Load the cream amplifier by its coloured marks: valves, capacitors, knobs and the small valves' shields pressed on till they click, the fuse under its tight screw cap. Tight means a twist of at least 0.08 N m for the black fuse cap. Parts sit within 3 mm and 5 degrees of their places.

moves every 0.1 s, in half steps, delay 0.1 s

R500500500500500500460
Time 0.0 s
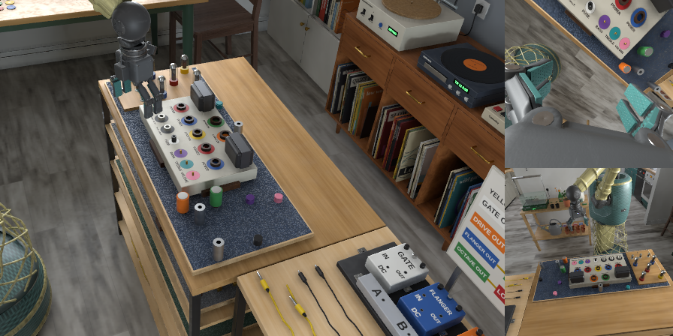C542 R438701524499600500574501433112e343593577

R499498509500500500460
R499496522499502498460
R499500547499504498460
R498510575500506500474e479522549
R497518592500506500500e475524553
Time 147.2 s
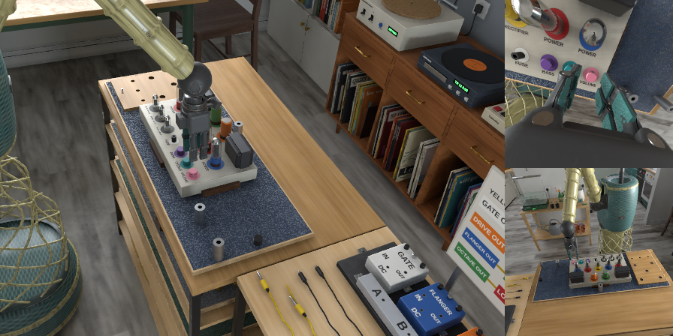C542 R476735527500600500544500410036e391594517

R539444578
R543464585
R545480590
R548492594
R548500594
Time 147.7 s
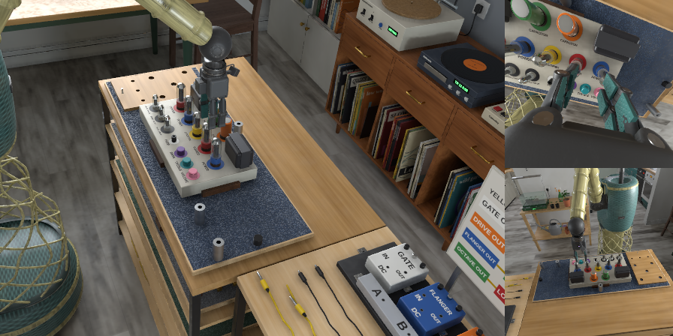C542 R487724549500600499544499410045e390594531

R546508592502500499500
R545516590
R544530587
R542544583
R535560573
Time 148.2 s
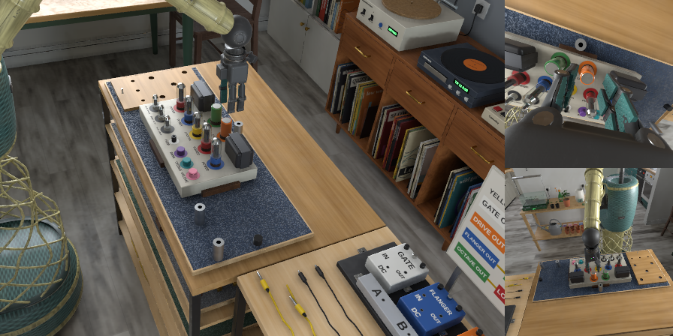C542 R500728574500600499544500410045e401604546

R527574556
R518578534
R510572518
R504552505
R500530500
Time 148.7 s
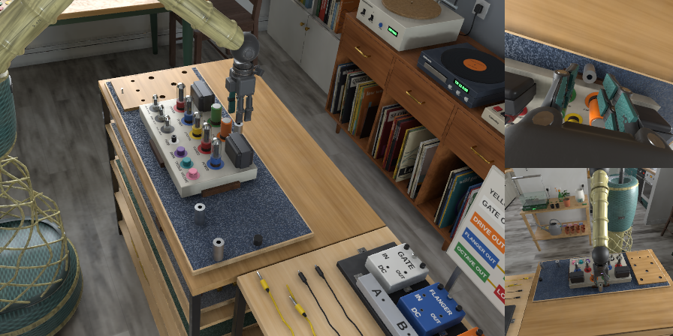C542 R506748585500600500544500410045e412618556

R497514499
hold
hold
hold
R497510497
R496522495
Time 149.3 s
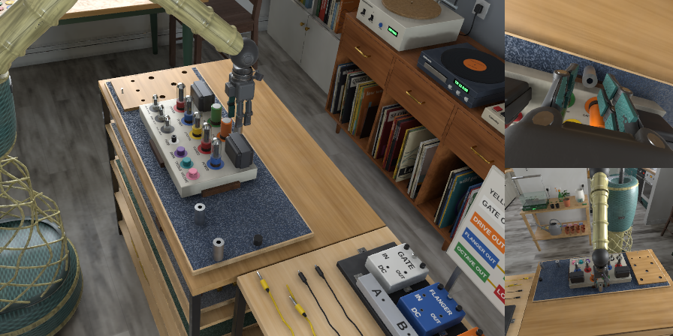C542 R506750585500600500544500410045e414620556

R499532496
R499534498
R498534501
R498528501
R500514500
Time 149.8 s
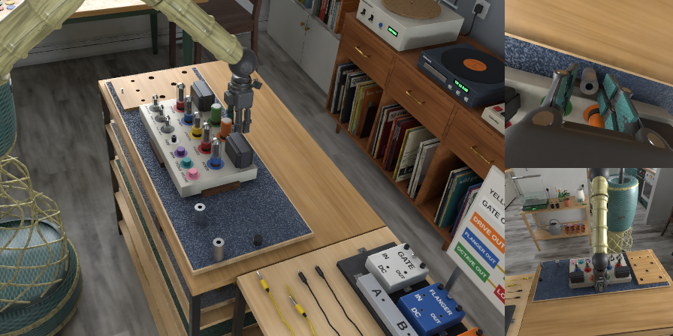C542 R505759585500600500544500410045e417624557

hold
hold
R498500501500500500467
hold
hold
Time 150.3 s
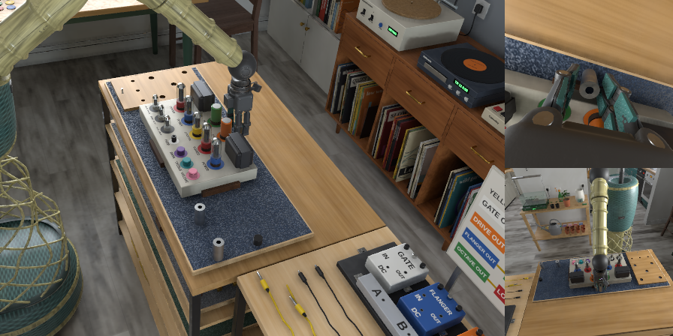C542 R505761585500600500544500410033e417625557

hold
hold
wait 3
R500482500
R500464500
R498442501
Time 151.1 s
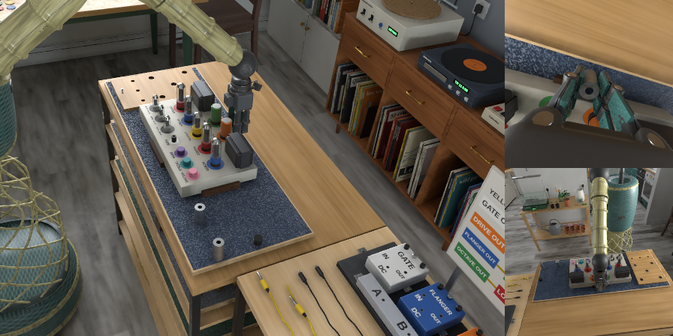C542 R505758584500600500544500410025e417624557

R496422501
R488406502e456454496
R475400506
R453404511
R435414515
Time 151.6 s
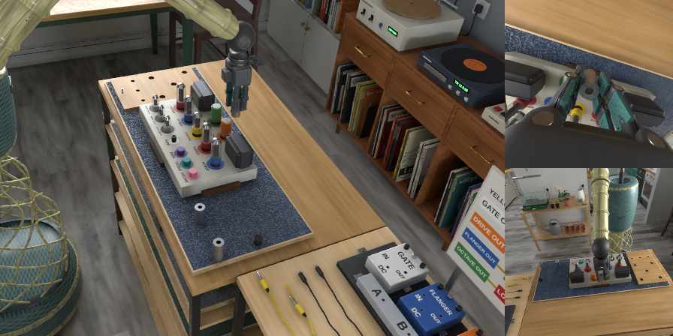C542 R501735585501600500544500410025e407612555

R418434521
R407454525
R399470525
R394482525
R392488525
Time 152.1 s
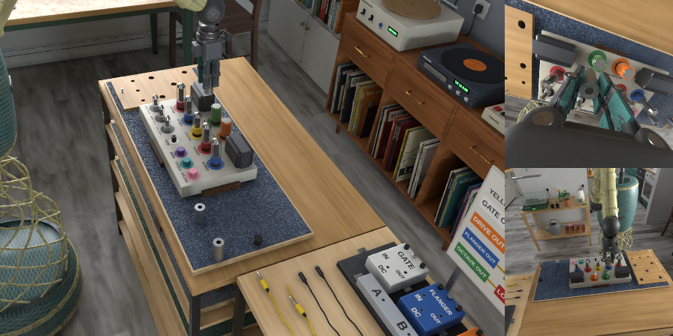C542 R477721591501600500544499410025e385597556

R393490527
R391494528
R393500527
R397516526e436482517
R408534522e452490520
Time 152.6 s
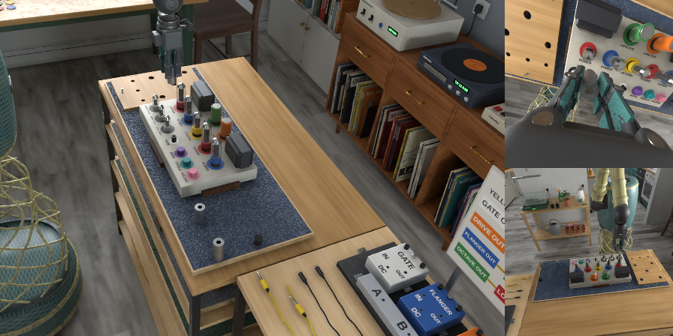C542 R447719598501600500544499410025e363587558

R440548516e483502518
R471550508
R492542503
R498530501
R498514501
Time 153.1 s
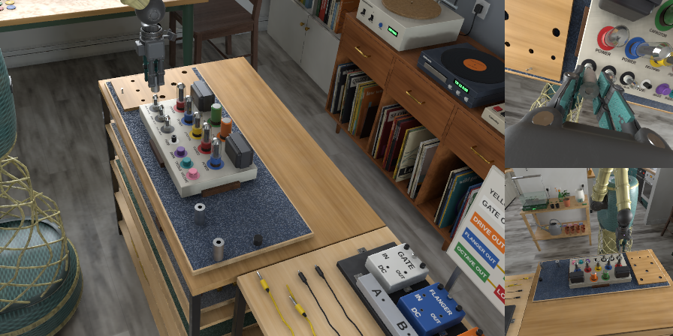C542 R436731601500600500544500410025e359588563

R498504501
hold
hold
R500512500
R500526500
R500540500
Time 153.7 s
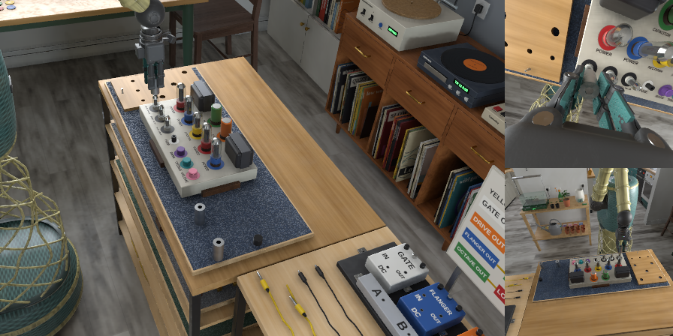C542 R436733601500600500544500410025e361589564

R500548500
R500542500
R498532501
R496520499
R496510499
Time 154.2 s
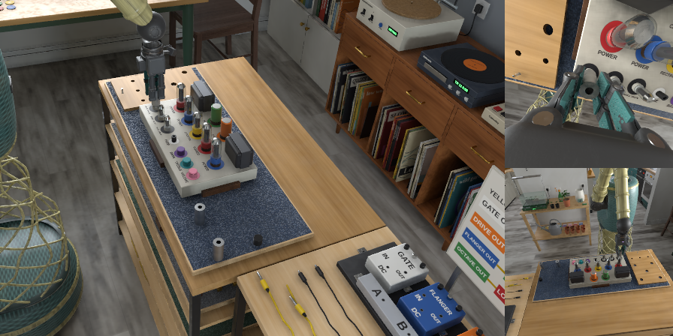C542 R436744601500600500544500410025e368593568

R499504503
R501504504
R504504505
R507504502
R503504497
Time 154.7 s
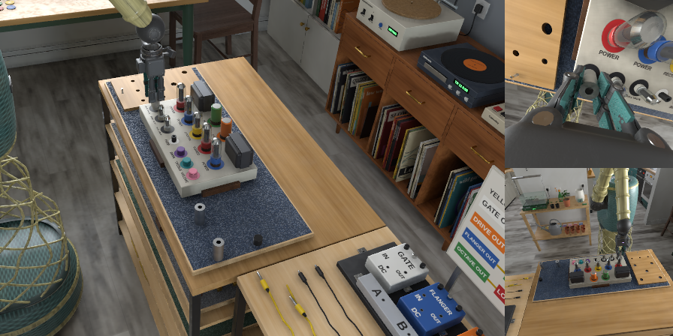C542 R436745601500600499544499410025e368593569

R500504494
R496504495
R493504498
R497502503
R501504502
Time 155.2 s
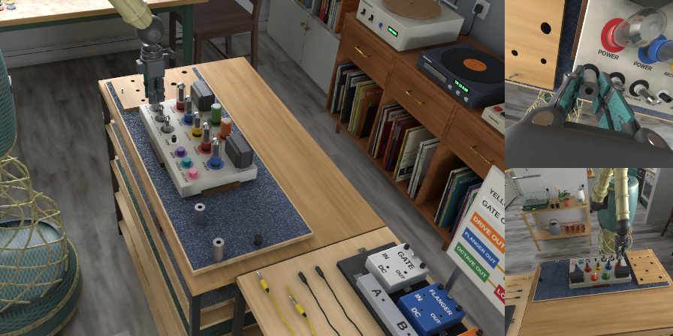C542 R436746600500600500544500410025e369593568

R503514501
R503522501
R501522502
R498528501
hold
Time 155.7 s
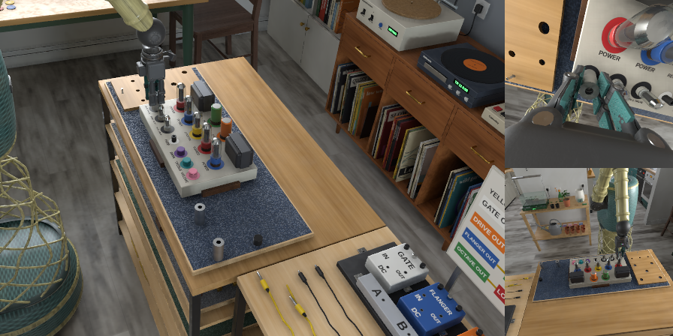C542 R436748601500600500544500410025e371594569

R501528502
hold
R498522501
R498518501
R498510501
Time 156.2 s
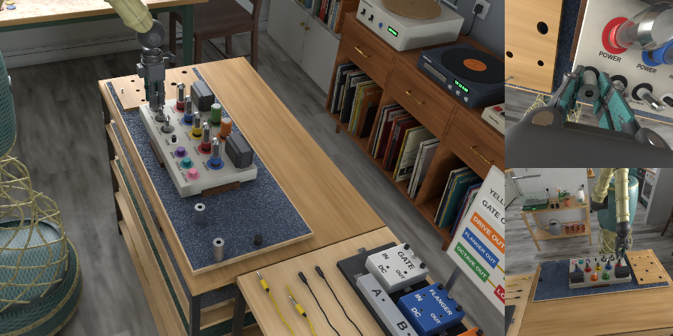C542 R436749601501600500544500410025e371595569

R498502501501500502515
R498500501
hold
hold
hold
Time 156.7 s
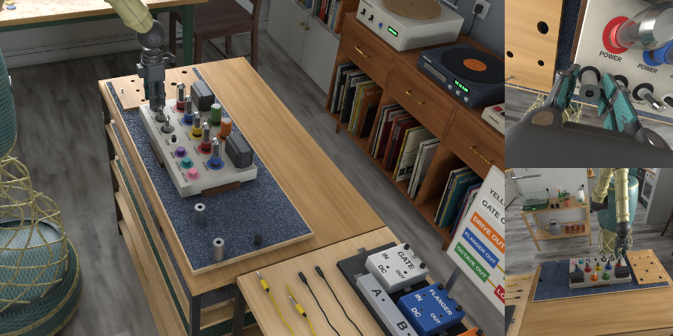C542 R436749601500600500544500410040e371595569

hold
R500484500
R500466500
R501440496
R504422486500500500504
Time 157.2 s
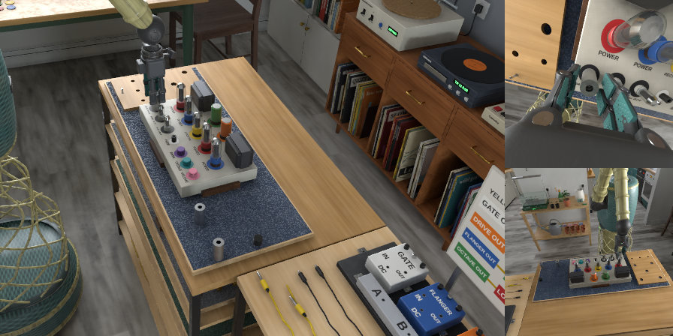C542 R436744601500600500544500410040e369593568

R516434461
R527460436e492482458
R535488417e515490457
R539506407e530496452
R538512405e538500449
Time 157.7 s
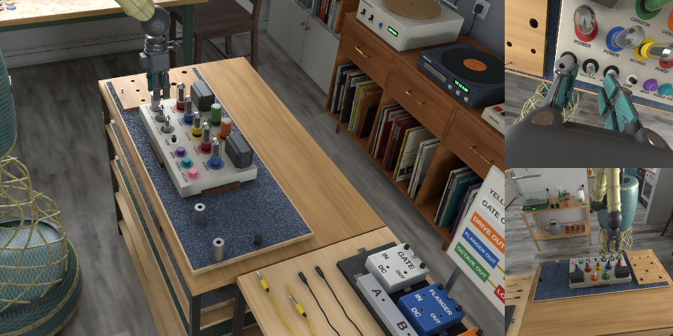C542 R442732585500600501544501410044e364587556

R540512404e537502447
R540512404497500499500e535504448
R538514405e534506451
R537512403e534506451
R537512403
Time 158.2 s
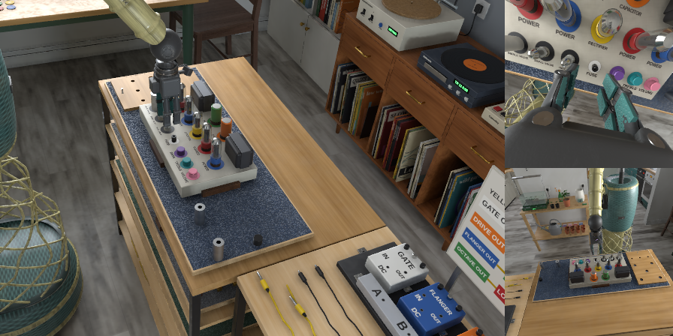C542 R453736559500600501544501410044e375588540

R540512404
R540512404
R540512404
R538512405
R538512405
